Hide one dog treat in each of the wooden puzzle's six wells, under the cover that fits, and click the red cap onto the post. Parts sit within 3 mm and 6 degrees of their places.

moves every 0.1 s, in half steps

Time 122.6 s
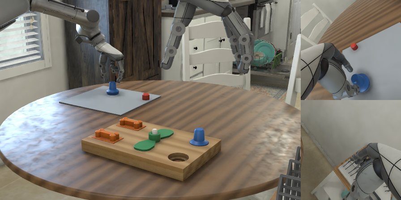C517 R520533420499600500599501484104t509490633i525612635m507613635r489613631e453501349 L462599650499600500405500530020t514475634i517424635m506453580r489457571e368515623

L498520499i499504500
L497512498t500497500i499504500
Lt501497500i500504500
Lt500497500i500505500
L498498499t500497500i500505500
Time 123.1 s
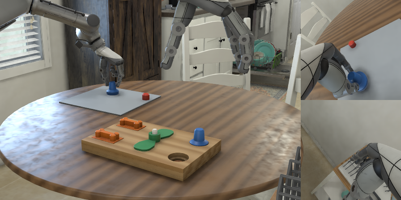C517 R520533420499600500599501484104t509490633i525612635m507613635r489613631e453501349 L462603650500600500405500530013t515471634i516429636m506453580r489457571e368517623

Lt501497500i500502500
Lt500496499i500504498r500499499
Lt500491498i501510497m500500497r500500497
Lt501486496i502514496r500500497
Lt501487496m500500497r500500497
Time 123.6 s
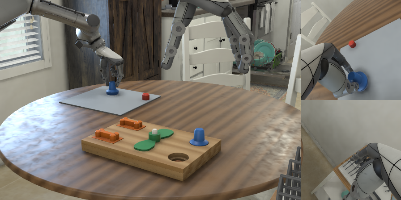C517 R520533420499600500599501484104t509490633i525612635m507613635r489613631e453501349 L462603650500600500405500530011t515469634i516432635m506453577r489457569e368517623

Lt501486496i502513496m500500497r500500497
L500498497t501486496m500500497r500500497
Lt501486497m500500497r500500497
L500498497t501486497m500500497r500499497
Lt501486496m500500497r500499497
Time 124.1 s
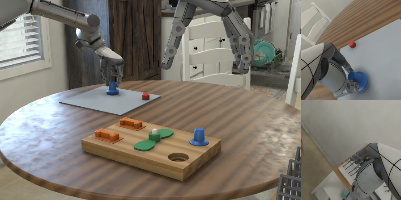C517 R520533420499600500599501484104t509490633i525612635m507613635r489613631e453501349 L462603650500600500405500530011t515469634i516432635m507452573r489456564e369517623

Lt501486496m500500497r500499497
L500494497t501486496m500500497
L499478494t501487496m500500497r500499498
L500460490t501487496m500499498r500498499
L507448470t500487496m500499498e496466495
